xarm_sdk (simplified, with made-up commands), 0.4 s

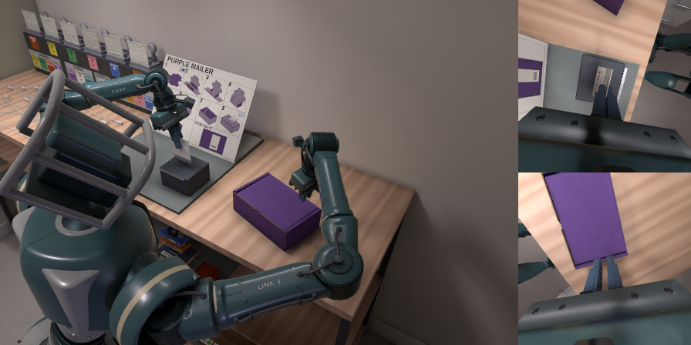R 538 -148 1024, 15 24 -96, 99 -10 13, 11. L 435 273 1032, 6 -26 -97, -98 -21 0, 0. Base. Camera -134 -613 1726, 57 54 -61, 70 -71 2
right.set_servo_cartesian([538.4, -148.4, 1024.4, 172.2, -14.9, 86.1])
right.set_gripper_position(81)
left.set_servo_cartesian([435.3, 273.0, 1031.8, -179.9, -15.1, -78.1])
left.set_gripper_position(3)
base.move(0.0, 0.0, 0.0)

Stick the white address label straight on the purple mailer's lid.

right.set_servo_cartesian([538.4, -148.4, 1024.3, 172.2, -14.9, 86.1])
left.set_servo_cartesian([474.8, 274.6, 1077.3, -178.8, -15.5, -78.7])
left.set_gripper_position(0)
base.move(0.0, -0.2, 0.0)
